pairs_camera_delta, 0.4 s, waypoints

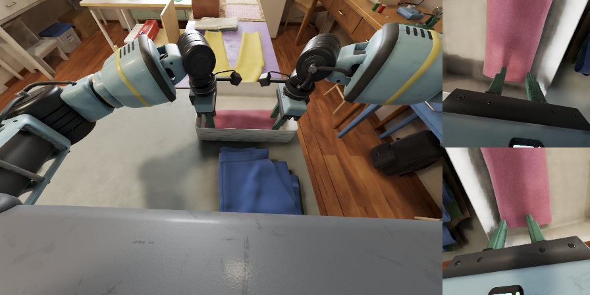R 179 -89 489, -10 46 88, 5 -88 46, 40. L -30 -98 496, 11 47 88, -5 88 -47, 40. Base. Camera 428, 0 -51 -86

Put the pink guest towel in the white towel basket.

R: position x=+0 y=+10 z=+12 rotation rx=-0.2 ry=+0.2 rz=-0.1 | L: position x=-1 y=+9 z=+12 rotation rx=-0.2 ry=+0.0 rz=+0.0 | base forward=+0 left=+0 turn_left=+0.0
